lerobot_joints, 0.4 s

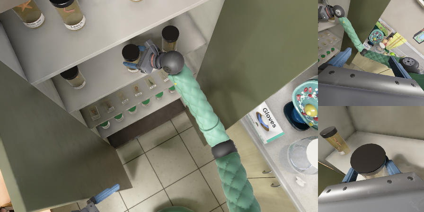R joints 40 21 -8 99 -129 75 -17, 955 -241 97, 70 54 -47, 61 -79 0, 68. L joints 63 32 -26 144 -87 73 39, 449 3 349, 10 -92 -38, -92 -23 32, 110. Torso joints 872. Camera 462 -98 1126, 23 -13 -96, -49 -87 0
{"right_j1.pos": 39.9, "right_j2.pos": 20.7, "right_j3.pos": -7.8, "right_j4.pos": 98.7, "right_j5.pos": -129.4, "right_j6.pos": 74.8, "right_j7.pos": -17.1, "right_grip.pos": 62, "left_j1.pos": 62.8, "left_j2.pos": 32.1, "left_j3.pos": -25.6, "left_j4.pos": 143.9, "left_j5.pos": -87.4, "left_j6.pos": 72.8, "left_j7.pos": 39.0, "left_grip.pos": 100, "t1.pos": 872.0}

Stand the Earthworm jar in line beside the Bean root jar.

{"right_j1.pos": 39.9, "right_j2.pos": 20.7, "right_j3.pos": -7.8, "right_j4.pos": 98.8, "right_j5.pos": -129.3, "right_j6.pos": 74.9, "right_j7.pos": -17.0, "right_grip.pos": 84, "left_j1.pos": 62.9, "left_j2.pos": 32.1, "left_j3.pos": -25.6, "left_j4.pos": 144.0, "left_j5.pos": -87.4, "left_j6.pos": 72.8, "left_j7.pos": 39.1, "left_grip.pos": 100, "t1.pos": 872.4}
